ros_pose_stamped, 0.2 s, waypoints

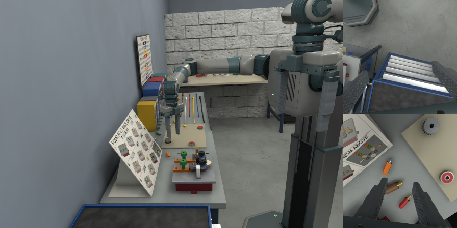R 623 -249 127, 0 1 -100, -93 -36 -1, 51. L 510 491 449, 0 0 -100, 0 100 0, 128. Base. Camera 994 969 684, -27 -91 -33, -95 30 -5
right_pose: {position: {x: 0.6231, y: -0.2492, z: 0.1272}, orientation: {x: -0.824, y: 0.567, z: 0.001, w: 0.004}}
right_gripper: {position: 0.0508}
left_pose: {position: {x: 0.5100, y: 0.4910, z: 0.4492}, orientation: {x: 0.000, y: -1.000, z: 0.001, w: 0.001}}
left_gripper: {position: 0.1280}
base: {forward: 0.0000, left: 0.0000, turn_left: 0.000}

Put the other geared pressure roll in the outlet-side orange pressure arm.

right_pose: {position: {x: 0.6198, y: -0.3268, z: 0.1134}, orientation: {x: -0.751, y: 0.660, z: 0.002, w: -0.001}}
left_pose: {position: {x: 0.5099, y: 0.4912, z: 0.4488}, orientation: {x: 0.000, y: -1.000, z: 0.001, w: 0.000}}
base: {forward: 0.0001, left: 0.0001, turn_left: 0.000}
